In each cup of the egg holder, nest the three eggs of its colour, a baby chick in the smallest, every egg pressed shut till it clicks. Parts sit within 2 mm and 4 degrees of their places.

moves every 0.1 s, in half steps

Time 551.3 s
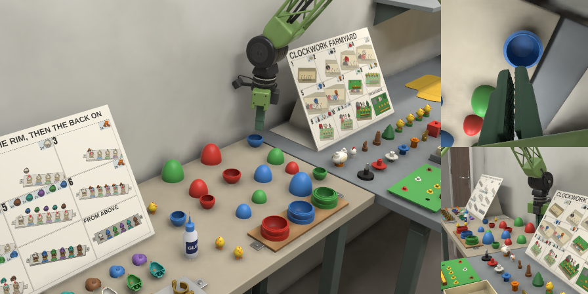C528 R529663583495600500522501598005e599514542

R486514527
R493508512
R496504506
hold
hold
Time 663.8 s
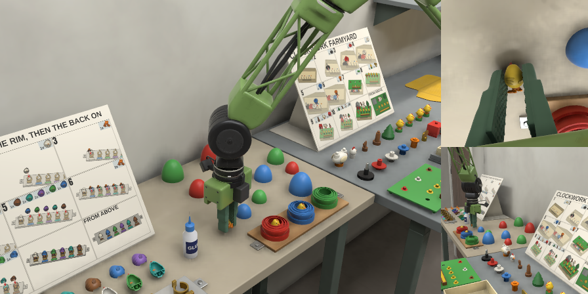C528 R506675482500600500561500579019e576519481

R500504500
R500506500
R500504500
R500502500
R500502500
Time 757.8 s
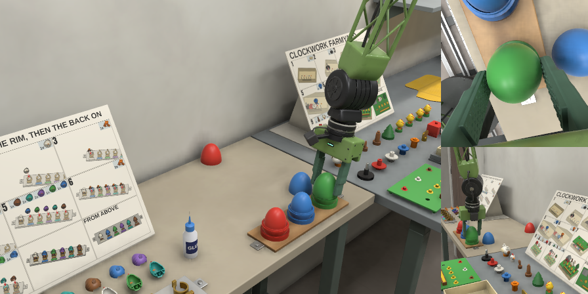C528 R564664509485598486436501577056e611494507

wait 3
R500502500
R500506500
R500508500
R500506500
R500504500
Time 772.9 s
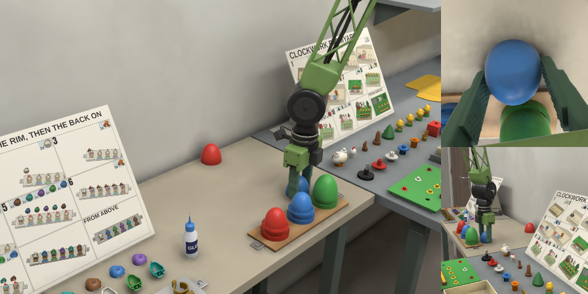C528 R551674521500600500558500581057e596505508

R500490500
R500484500500496500500
R500480500500488500500
R500474500500480500500
R500470498500474500500
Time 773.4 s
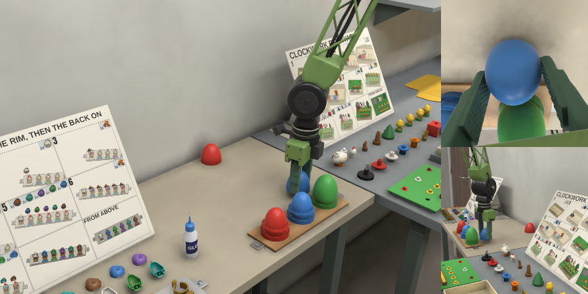C528 R551670521500600500553500585057e599502507

R500466498500470500500
R500462498500466500500
R502460496500464500500
R499462492500464500500
R499462490500464500500
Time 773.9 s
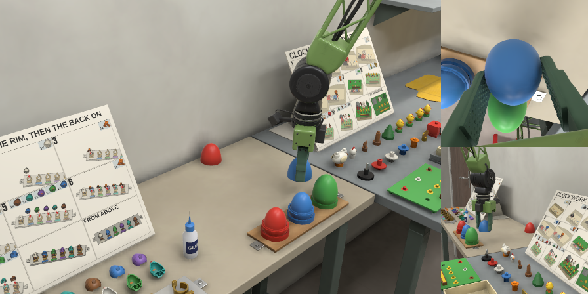C528 R551659520500600500521500598057e607496504

R499462488500464500500
R499466482500466500500
R496470476500466500500
R496480470500464500500
R496490464500464500500
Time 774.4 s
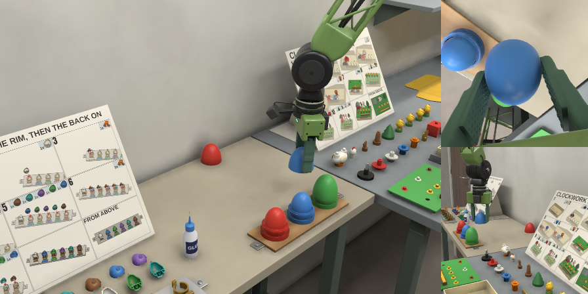C528 R550651514500600500486500599057e614491499

R497496460500464500500
R497500460500464500500
R497500460500464500500
R495500460498466500500
R495500460498466500500
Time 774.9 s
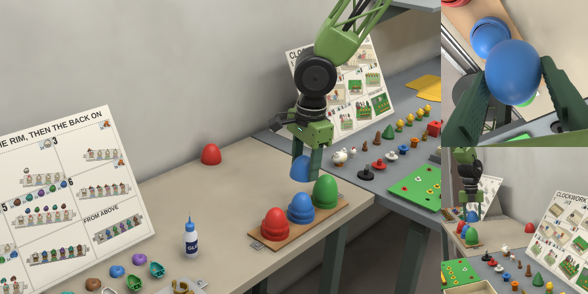C528 R550650503500600500454500589057e613491493

R496504462500466500500
R498506468500470500500
R498508476500476500500
R497506486500484500500
R500506494500492500500
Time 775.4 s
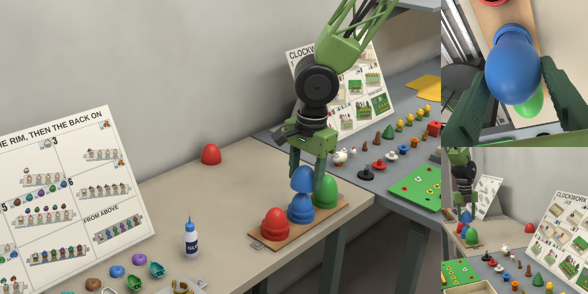C528 R549652495500600500433500574057e612491489

R500504498500496500500
hold
hold
hold
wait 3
R500514500
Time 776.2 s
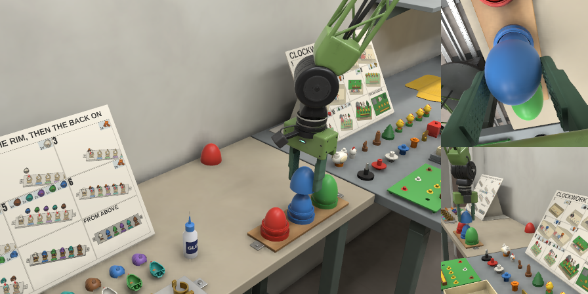C528 R549652495500600500431500573057e611492488

R500530500
R500544500
R502546500
R500538500
R500528500
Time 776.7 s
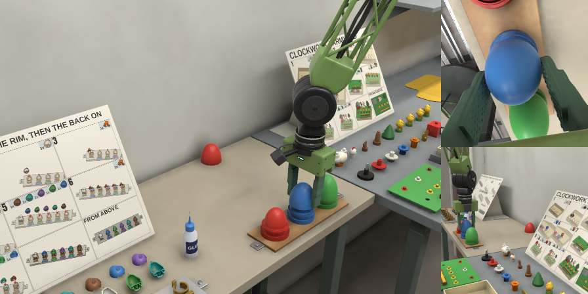C528 R549663495500600500431500573057e603497489

R500516500
R500508500
hold
hold
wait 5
R500504500
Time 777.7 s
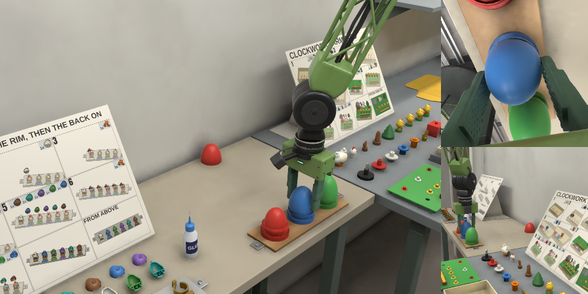C528 R549665495500600500431500573057e601498490

R500506500
R500508500
R500506500
R500506500
R500506500
hold
hold
R500504500
R500502500
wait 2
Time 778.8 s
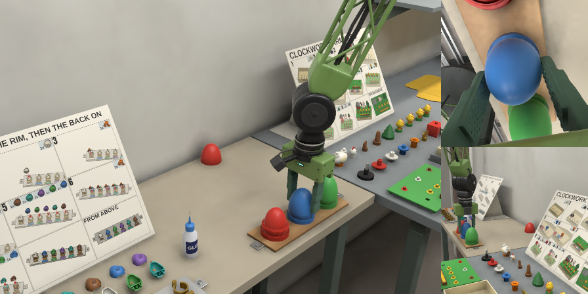C528 R549666495500600500431500573057e600499490

R500500500500500500514
R500500500500500500509
hold
hold
R500498500
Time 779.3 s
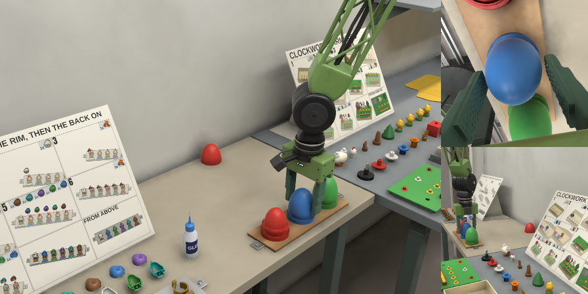C528 R549666495500600500431500573066e600499490

R500494500
R500486500
R500478500
R500462500
R500444500
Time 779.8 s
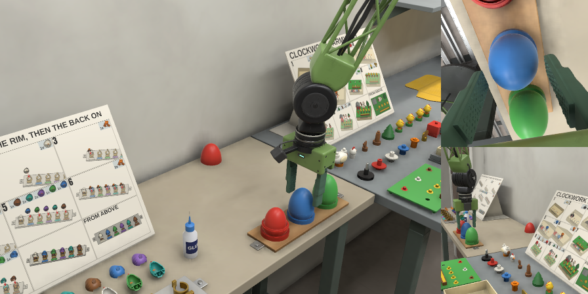C528 R549661495500600500431500573066e604496489

R489442513498508500500
R470460536498520502500
R456480557498530504500
R450490561496534504500
R448496563496534504500
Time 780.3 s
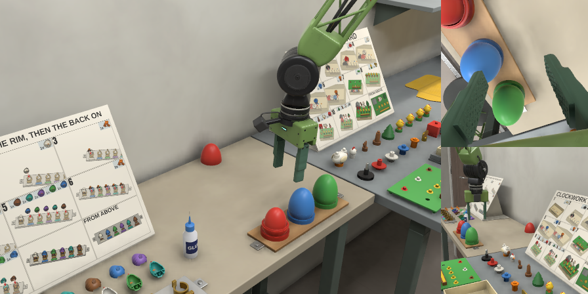C528 R539651507497600498450501587066e609494495

R448498563498534506500
R448498563498534506500
R448500565498534506500
R448500565498532506500
R450498565500532506500
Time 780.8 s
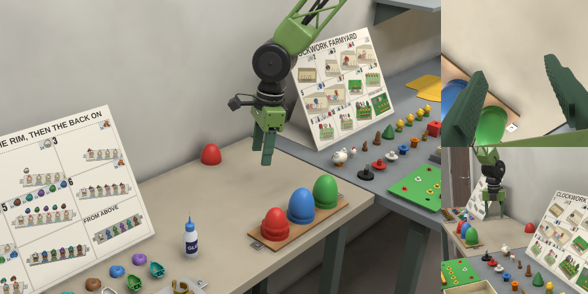C528 R526650523492600497477501597066e603499505

R448500565500534506500
R448502565500534506500
R448502565500534506500
R448504565500534506500
R448504565503534508500
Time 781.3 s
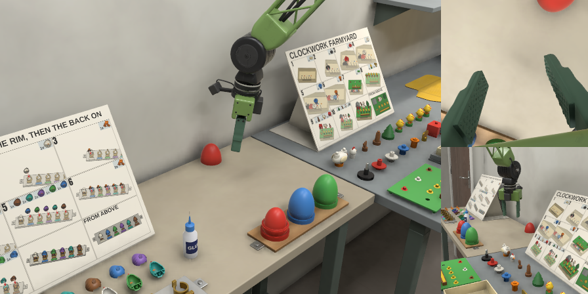C528 R510651543486599501513500599066e597506515

R450506565503534508500
R450508565502534506500
R450512565502534506500
R454516557502530506500
R465520546502524504500
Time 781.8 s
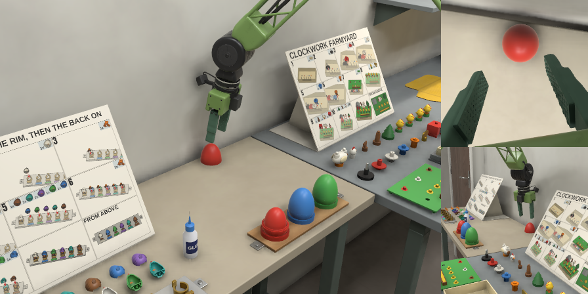C528 R498654559483598507541500591066e589514523

R478520529502518504500
R489518515502512504500
R496512506
hold
R500500500
hold
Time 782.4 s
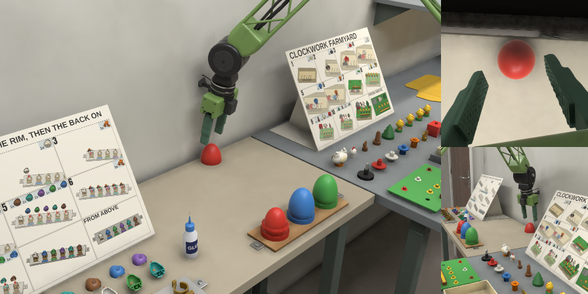C528 R495658563482598510549500587066e586518525

hold
R500512500500500500506
R500526500
R498538500
R500544500
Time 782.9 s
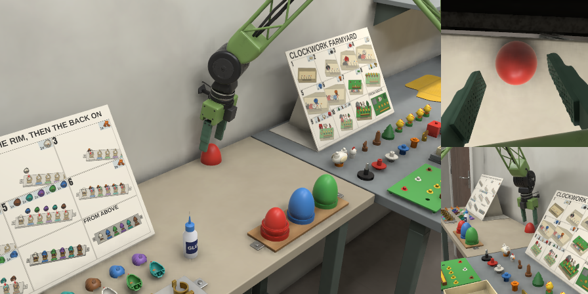C528 R495662563482598510549500587072e584521526

R500546500
R500540500
R502532498
R500524500
R500514500
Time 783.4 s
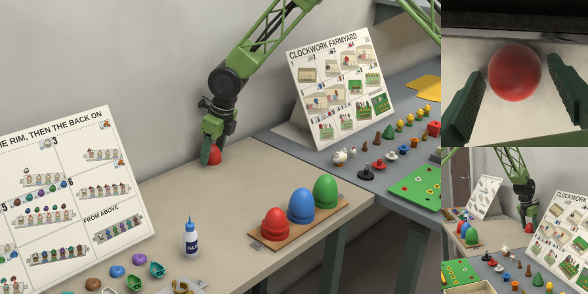C528 R495673563482598510549500587072e579526528

R500506500
R500504500
R500502500
hold
hold
R500500500500500500460
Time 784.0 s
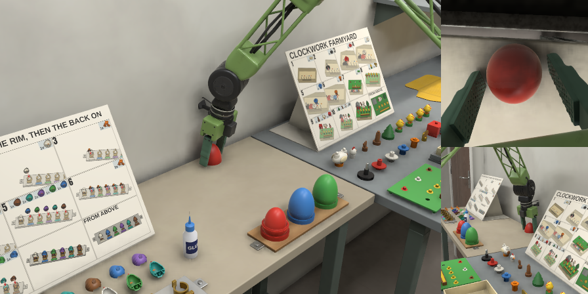C528 R495674563482598510549500587072e579526528

R500500500500500500460
R500500500500500500460
R500500500500500500460
R500500500500500500490
R500500500500500500490
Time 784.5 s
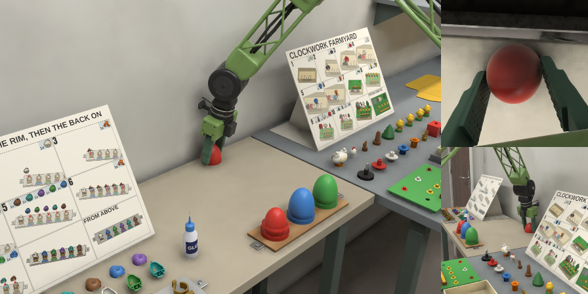C528 R495674563482598510549500587056e579526528

R500496500500500500490
R500490500
R500480498500498500500
R500470496500492500500
R505456488500484500500
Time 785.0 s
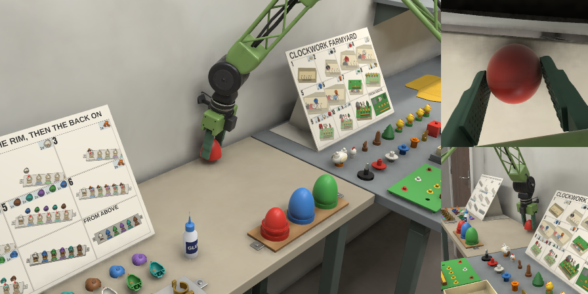C528 R495669563481598510547500588056e581524527

R512444473500476500500
R519440451500470500500
R528446432500466498500
R535460420500464498500
R538470411498464500500
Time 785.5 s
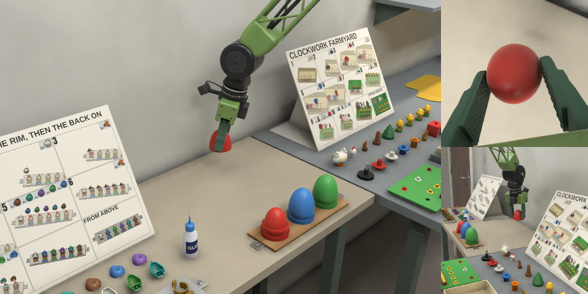C528 R502654546479598504516500599056e591511518

R538480407498464500500
R540486407500464498500
R540492405500462498500
R540496405498462500500
R540498407498464500500
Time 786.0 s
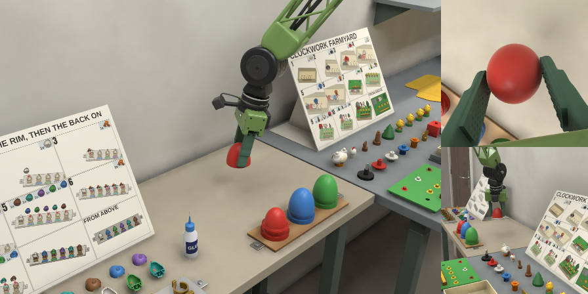C528 R512652522479598497484500599056e598502505

R540500407500464500500
R540500407500464500500
R542500405498464498500
R542500405498462498500
R540500407500462500500
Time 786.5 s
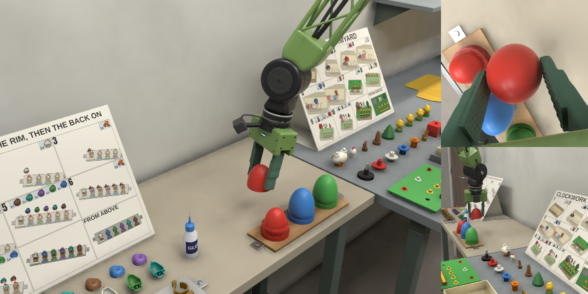C528 R525652494482598489448500585056e603497493

R537498415500466500500
R532500430500474498500
R523502450498480498500
R514500469498488500500
R507498484500494500500
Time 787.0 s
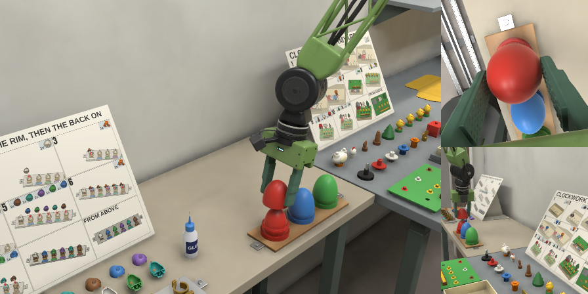C528 R531652479485598486432500574056e606495485

hold
R500500500
hold
hold
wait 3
R500514500
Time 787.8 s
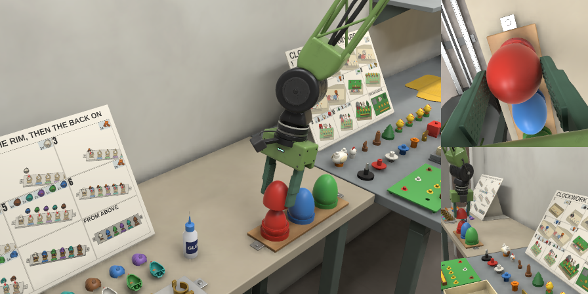C528 R531652479485598486432500573056e606494484

R500530500
R500544500
R500546500
R500538500
R500528500
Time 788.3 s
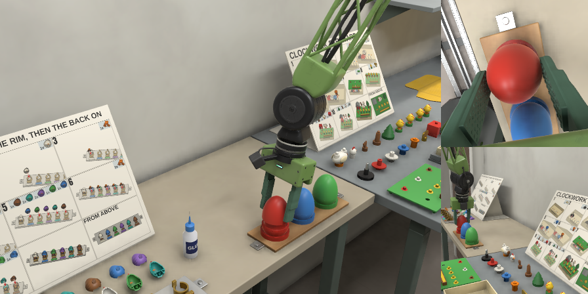C528 R531662479485598486432500573056e599500484

R500516500
R500508500
hold
hold
hold
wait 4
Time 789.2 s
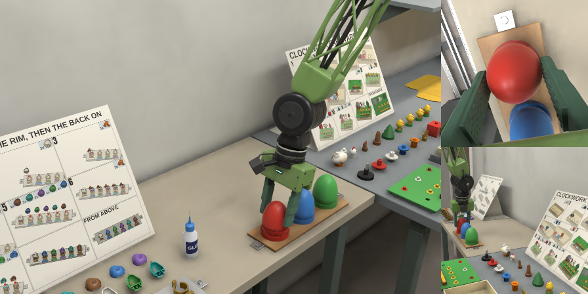C528 R531664479485598486432500573056e597501485

R500504500
R500506500
R500508500
R500506500
R500506500
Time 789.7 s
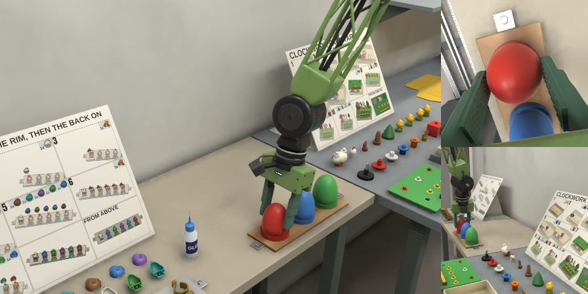C528 R531666479485598486432500573056e596502485

R500506500
hold
hold
R500504500
R500502500
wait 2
R500502500500500500515
R500500500500500500510
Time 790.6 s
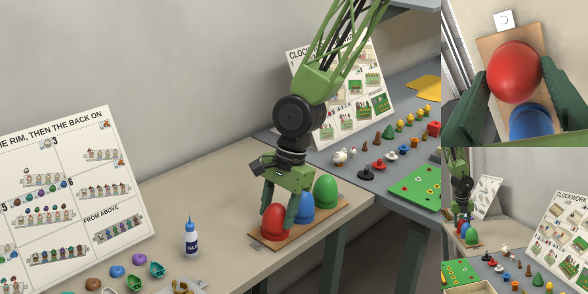C528 R531666479485598486432500573057e596502485

hold
hold
hold
R500496500
R500490500
R500480500
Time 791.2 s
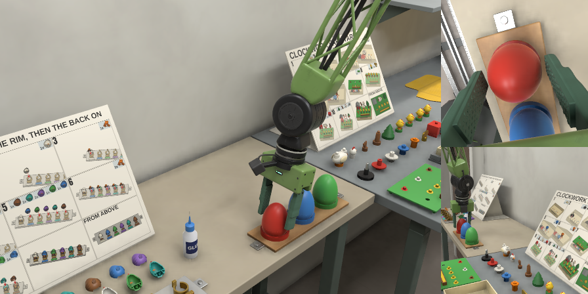C528 R531665479485598486432500573067e596501485

R500470500
R500458500
R500452500
R500452500
R500460500
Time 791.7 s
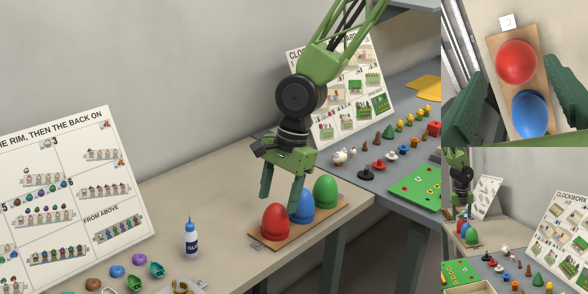C528 R531653479485598486432500573067e605495484

R500474500
R500486500
R500494500
hold
hold
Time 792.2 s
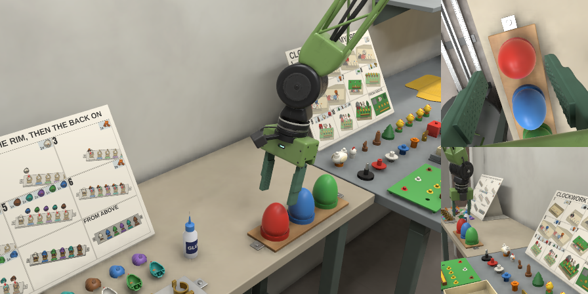C528 R531650479485598486432500573067e608493484

hold
R508486499504500496538
R518472499507500492500
R528458496509500489500
R532452498511500487500
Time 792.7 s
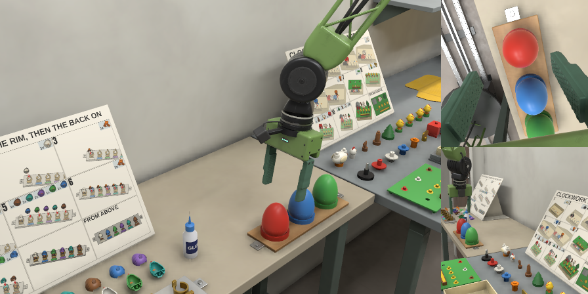C528 R534645478489599489432500573080e613490482

R534446498513500487500
R532452498511500487500
R524464496509500489500
R516476497506500494500
R508488499
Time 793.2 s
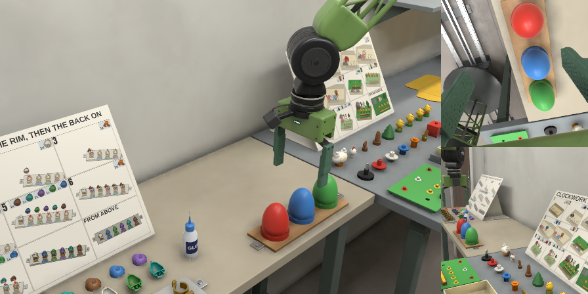C528 R542633478499600499432500573104e622485478

R502496502502500498500
hold
R500502500500500500500
hold
R500500500
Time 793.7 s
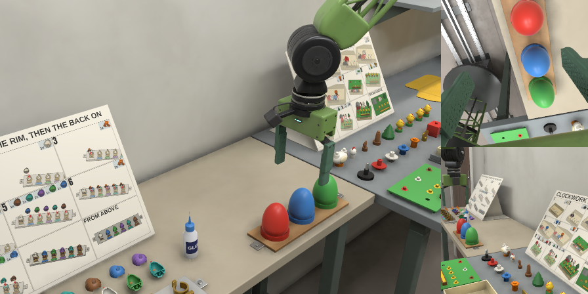C528 R543632478500600500432500573104e622485478

hold
hold
hold
hold
hold
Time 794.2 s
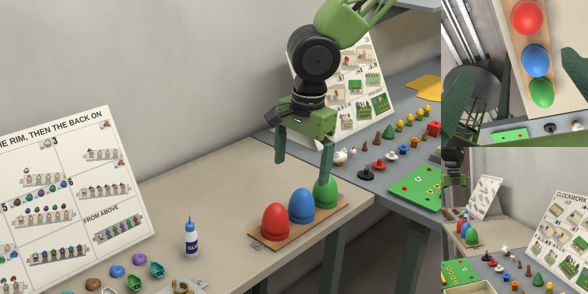C528 R543632478500600500432500573104e622485478

hold
hold
hold
hold
hold
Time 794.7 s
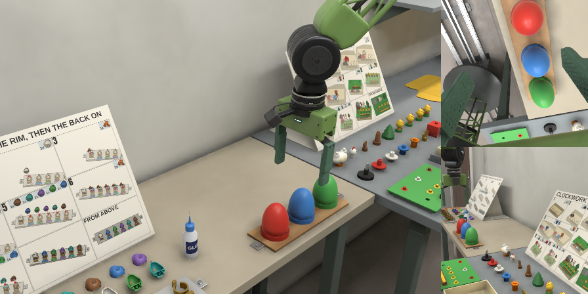C528 R543632478500600500432500573104e622485478

done
